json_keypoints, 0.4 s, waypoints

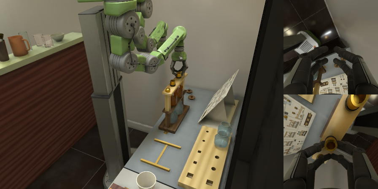R 311 176 288, 0 0 -100, -98 -22 0, 24, tips 19 -19 146, 18 21 146, -18 6 141, -18 -6 141. L 167 522 247, 0 0 -100, 70 72 0, 14, tips 18 15 147, 18 -15 147, -18 -15 146, -18 15 146. Base. Camera 355 -1089 878, -20 84 -51, 98 20 -6
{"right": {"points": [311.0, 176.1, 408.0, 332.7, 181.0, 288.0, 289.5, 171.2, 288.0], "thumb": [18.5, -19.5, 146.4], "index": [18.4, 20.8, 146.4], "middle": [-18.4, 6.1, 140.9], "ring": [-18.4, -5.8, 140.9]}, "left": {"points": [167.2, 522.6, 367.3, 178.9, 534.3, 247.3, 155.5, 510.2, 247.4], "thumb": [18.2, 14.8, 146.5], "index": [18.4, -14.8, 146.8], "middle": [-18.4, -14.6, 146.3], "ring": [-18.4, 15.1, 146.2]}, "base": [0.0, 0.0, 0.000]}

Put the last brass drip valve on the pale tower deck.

{"right": {"points": [310.8, 176.3, 402.6, 332.2, 181.2, 282.6, 289.7, 171.5, 282.6], "thumb": [18.5, -20.5, 146.4], "index": [18.4, 21.3, 146.9], "middle": [-18.4, 6.7, 140.8], "ring": [-18.4, -6.4, 141.6]}, "left": {"points": [167.3, 522.6, 367.4, 179.0, 534.2, 247.4, 155.6, 510.1, 247.5], "thumb": [18.2, 14.5, 146.7], "index": [18.4, -15.1, 146.9], "middle": [-18.4, -15.1, 146.5], "ring": [-18.4, 15.1, 146.7]}, "base": [-0.2, -0.1, 0.000]}
